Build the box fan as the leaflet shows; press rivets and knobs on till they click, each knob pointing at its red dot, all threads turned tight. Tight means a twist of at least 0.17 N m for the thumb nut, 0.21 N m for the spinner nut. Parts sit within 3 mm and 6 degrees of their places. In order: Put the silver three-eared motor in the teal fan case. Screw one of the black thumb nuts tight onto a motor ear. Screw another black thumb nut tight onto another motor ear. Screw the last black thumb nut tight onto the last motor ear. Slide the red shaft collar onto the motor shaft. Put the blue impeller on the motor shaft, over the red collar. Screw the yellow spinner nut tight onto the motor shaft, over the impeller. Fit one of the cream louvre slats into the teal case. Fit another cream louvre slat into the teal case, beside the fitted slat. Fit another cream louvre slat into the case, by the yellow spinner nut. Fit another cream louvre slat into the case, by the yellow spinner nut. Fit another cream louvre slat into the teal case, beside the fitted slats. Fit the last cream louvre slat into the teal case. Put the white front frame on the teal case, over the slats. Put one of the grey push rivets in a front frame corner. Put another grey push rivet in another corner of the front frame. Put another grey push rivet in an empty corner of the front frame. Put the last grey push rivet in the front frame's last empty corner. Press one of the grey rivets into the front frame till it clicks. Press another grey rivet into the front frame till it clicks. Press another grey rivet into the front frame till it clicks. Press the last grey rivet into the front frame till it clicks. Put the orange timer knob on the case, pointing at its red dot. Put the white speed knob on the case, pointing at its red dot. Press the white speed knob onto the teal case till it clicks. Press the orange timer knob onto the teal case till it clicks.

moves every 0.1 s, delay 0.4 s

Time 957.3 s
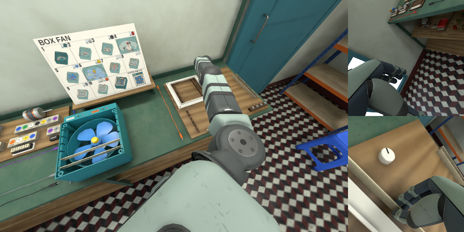C557 R559653420482598493591520537001t513530605i520544605m505544605r492533555e536579346 L377617149500600500600500507080t513510603i518411604m503411605r489410602e408519186 E457557

R501489499t505534479i493482490m498484490r500500498
R500479498t509544464i491475484m498477483r500500498
R497472495500499500500i492474483r500500498
R494470489500497499500r500500498
R486476478500494499500r500501498
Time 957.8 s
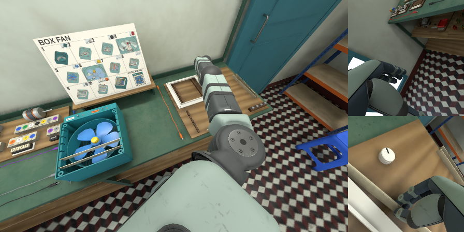C557 R559653420482598493591520537000t512533604i521542605m505545604r492534552e536579346 L377617149500600500600500507080t513510603i518411604m503411605r489410602e408519186 E457557

R477485468500490499500m498477483
R471489462501488499500e525458488
R468490458501487499500e525466486
R466490457501485499500i492473482r500501499
R467490457501485498500
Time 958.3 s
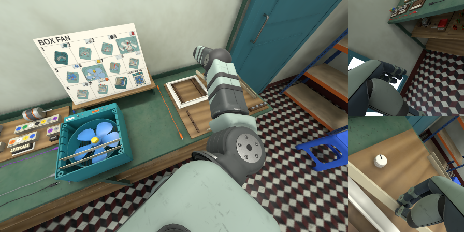C557 R556640415483598492589519541000t512535603i520542605m505544604r492534549e540559345 L377617149500600500600500507080t513510603i518411604m503411605r489410602e408519186 E457557

R467490456500486498500
R467490456500486499500
R467490456500486499500
R466490457500486499500
R464490459501485499500
